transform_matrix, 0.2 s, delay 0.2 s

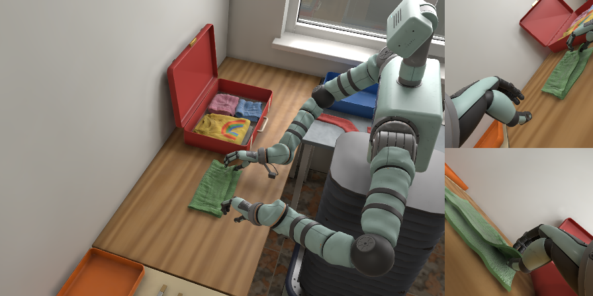R 535 42 33, 64 21 -74, 71 23 67, 19, tips 13 23 104, 18 55 105, 3 55 105. L 431 348 142, 36 -11 -92, -88 28 -38, 25, tips 12 -20 104, 18 -59 105, 3 -58 105. Base. Camera 222 1170 1171, 22 -71 -67, -94 -33 4
right matrix: -0.308 0.708 0.635 0.535 0.951 0.230 0.205 0.042 -0.001 0.668 -0.744 0.033; gripper: 0.019; thumb: 0.013 0.023 0.104; index: 0.018 0.055 0.105; middle: 0.003 0.055 0.105
left matrix: -0.304 -0.880 0.365 0.431 -0.953 0.282 -0.113 0.348 -0.003 -0.382 -0.924 0.142; gripper: 0.025; thumb: 0.012 -0.020 0.104; index: 0.018 -0.059 0.105; middle: 0.003 -0.058 0.105
base: 0.000 0.000 0.000

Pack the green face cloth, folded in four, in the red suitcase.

right matrix: -0.308 0.708 0.635 0.532 0.951 0.230 0.205 0.041 -0.001 0.668 -0.744 0.029; gripper: 0.008; thumb: 0.013 0.029 0.104; index: 0.018 0.049 0.105; middle: 0.003 0.048 0.105
left matrix: -0.304 -0.880 0.365 0.431 -0.953 0.282 -0.113 0.348 -0.004 -0.382 -0.924 0.142; thumb: 0.013 -0.021 0.104
